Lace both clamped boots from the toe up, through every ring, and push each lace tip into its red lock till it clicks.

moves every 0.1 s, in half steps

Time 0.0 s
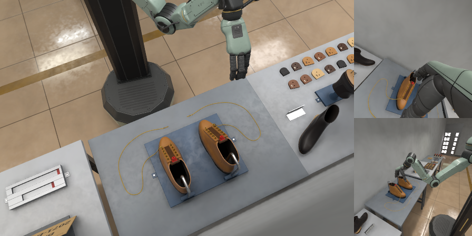C567 R554700399500600500523500403115t519487648i527625649m505626650r484626645e492707455

hold
Rm500498500
Ri497500500m500477498r500488501
Ri495500500m501448482r500451492
Ri493500499m502436455r502430465
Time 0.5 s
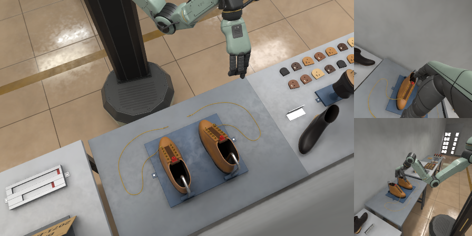C567 R554700399500600500523500403098t519487648i523624649m506585640r483591643e492707455

Rm502454450r503441438
Rm502480465r504473445
Rm501496486
Rm500498492r500500491
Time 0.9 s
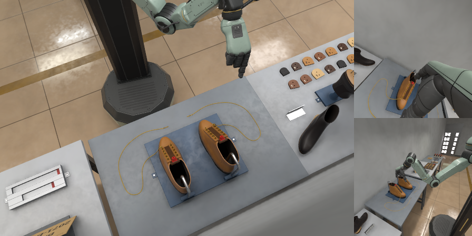C567 R554700399500600500523500403081t520487647i520621650m508553595r487549581e492707455

Ri500501500m500500494
R488506499496498498500t500503501i500497500
R470514499490496497500t500507501i500494500
R451526496483494493500t500510501i500491500
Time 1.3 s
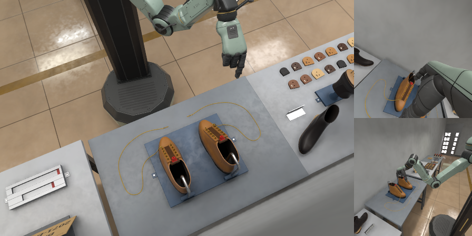C567 R550703399502600494525494403073t520492649i520616650m508553590r487548580e489711456

R437534495477492492500t500511500i500490500
R427538494475492492500t500510500i500490500
R425542492475492492500t500510500i500490498
R427544492475490492500t500510500i500489492
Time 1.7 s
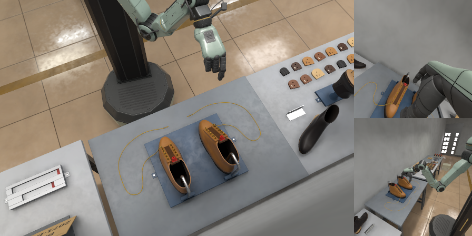C567 R536710397509597478530477407055t520504649i520604650m508553590r487548580e471728464

R429546494477492494500t500510495i501490486
R429548494479494494500t501511488i502491483
R429554494481494494500t501510484i502492488
R429560492484494495500t501506487i501491495
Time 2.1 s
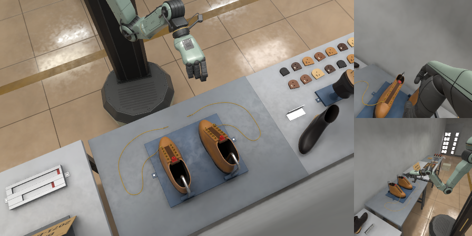C567 R519722394516591462534459415032t521520635i522588631m508553590r487548580e447741475

R429564492486494495500t501506491i501490499
R433566492488496495500t501508495i501489500
R441560493492498497500t501510498i502489500
R451552494494498499500t500509499i500495500
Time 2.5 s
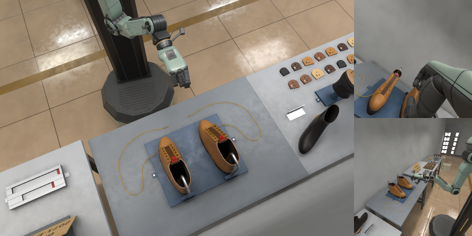C567 R506734393520588456535452420018t522528629i523577631m508553590r487548580e426746488

R465536495t500506500i500495500
R486516497498500500500t500507500i500497500
Rt500508500
Rt500499499i500497499
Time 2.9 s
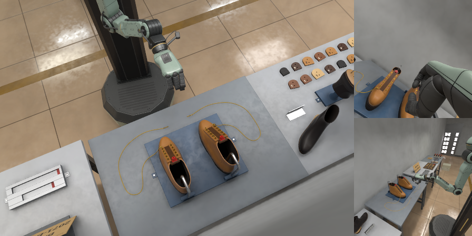C567 R502739392521587455536450421005t522538629i524572631m508553590r487548580e421746493

Rt501504497i502492496m500500497r500500497
R500500500t500499500i500500501m500499500r499500500
R500504500t500502501i500502501m500500501r500500501
R500512500t500502501i499504502e498512502
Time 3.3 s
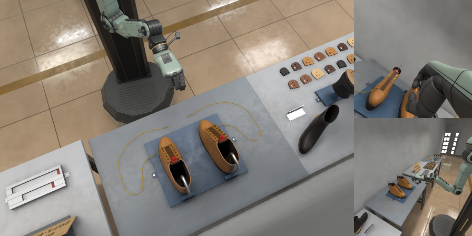C567 R502740392520587455536450421004t522538629i525571631m508552589r486548580e421746493

R500526500t500504498i500496498m500500499r500500499e500528500
R500538500t500502500i500501500m500500501r500500499e498540502
R500548500m500500501r500500501e496542504
R500550500m500500501r500500501e494540504
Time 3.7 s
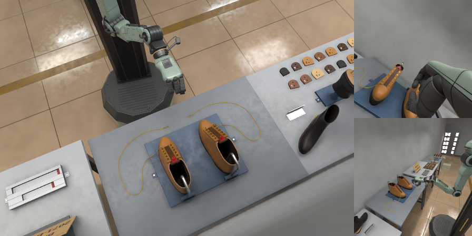C567 R502749392520587455536450421002t522541628i525571630m508552590r487548580e421753493

R500544500e496538502
R500536500e500538500
R500536500e500538500
R500536500e500538500
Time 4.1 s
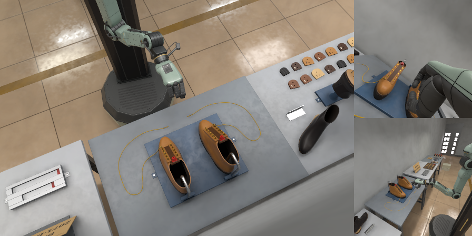C567 R502758392520587455536450421002t522541629i525572630m508552590r486548580e421762493

R500538500e498538500
R500536500e500538500
R500536500e500538500
R500534500e500538500
